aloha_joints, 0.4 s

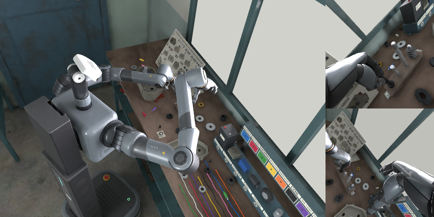R joints 52 101 -21 125 92 -79 46, 517 -300 352, 0 0 -100, 100 0 0, 96, tips 17 -13 122, 29 106 124, 6 107 125, -18 107 121. L joints 64 25 -57 88 50 -63 27, 632 -102 105, 3 -4 -100, -72 69 -5, 7, tips 17 -35 123, 25 -59 124, 6 -57 125, -13 -40 66. Torso joints 587. Base. Camera -339 -763 1303, 51 42 -75, 68 -74 5
[1.111, 0.439, -1.002, 1.537, 0.878, -1.091, 0.473, 0.07, 0.017, -0.035, 0.123, 0.025, -0.059, 0.124, 0.006, -0.057, 0.125, -0.013, -0.040, 0.066, 0.907, 1.760, -0.375, 2.181, 1.599, -1.381, 0.809, 1.00, 0.017, -0.013, 0.122, 0.029, 0.106, 0.124, 0.006, 0.107, 0.125, -0.018, 0.107, 0.121, 0.587, 0.000, 0.000, 0.000]

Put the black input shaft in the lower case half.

[1.130, 0.448, -0.983, 1.552, 0.898, -1.119, 0.472, 0.00, 0.018, -0.047, 0.120, 0.024, -0.053, 0.122, 0.006, -0.050, 0.121, -0.013, -0.040, 0.061, 0.906, 1.764, -0.374, 2.182, 1.601, -1.379, 0.809, 1.00, 0.017, -0.013, 0.122, 0.029, 0.106, 0.124, 0.006, 0.107, 0.125, -0.018, 0.107, 0.121, 0.587, 0.000, 0.000, 0.000]
